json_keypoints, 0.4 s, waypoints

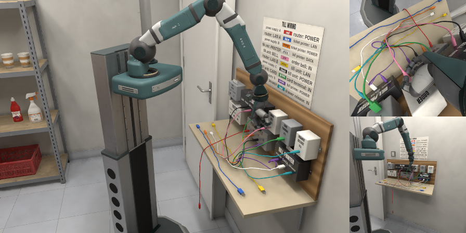R 549 228 1070, 65 -23 -73, -59 45 -67, 0, tips 18 34 107, 22 54 108, 7 45 62. Base. Camera 897 -918 1664, -54 73 -41, 81 58 -3
{"arm": {"points": [471.1, 255.1, 1157.8, 554.7, 223.3, 1077.2, 542.7, 232.3, 1063.7], "thumb": [18.4, 34.5, 106.8], "index": [21.6, 54.4, 107.6], "middle": [6.6, 44.8, 62.4]}, "base": [0.0, 0.0, 0.000]}

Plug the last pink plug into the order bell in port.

{"arm": {"points": [472.5, 257.1, 1157.3, 556.0, 224.9, 1076.7, 543.8, 234.0, 1062.9], "thumb": [18.5, 48.5, 99.3], "index": [21.1, 42.5, 99.7], "middle": [6.6, 44.8, 63.4]}}
